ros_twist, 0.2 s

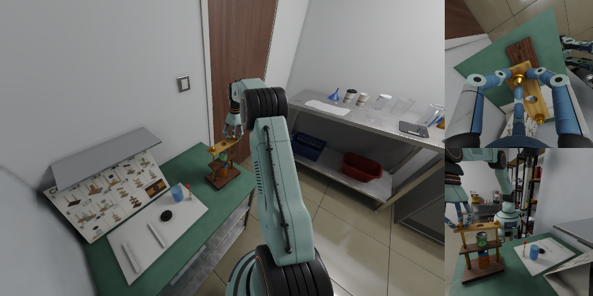R 512 -348 291, 1 0 -100, -62 78 0, 32, tips 0 -24 147, 21 12 147, -21 12 147. Base. Camera 32 154 781, 58 -51 -64, -66 -75 0

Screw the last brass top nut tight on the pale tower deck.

twist: {linear: {x: 0.002, y: 0.000, z: 0.001}, angular: {x: 0.00, y: 0.00, z: 0.22}}
gripper: {position: 0.032}
thumb: {thumb_x: 0.000, thumb_y: 0.000, thumb_z: 0.000}
index: {index_x: 0.000, index_y: 0.000, index_z: 0.000}
middle: {middle_x: 0.000, middle_y: 0.000, middle_z: 0.000}
cmd_vel: {linear: {x: 0.000, y: 0.000}, angular: {z: 0.00}}
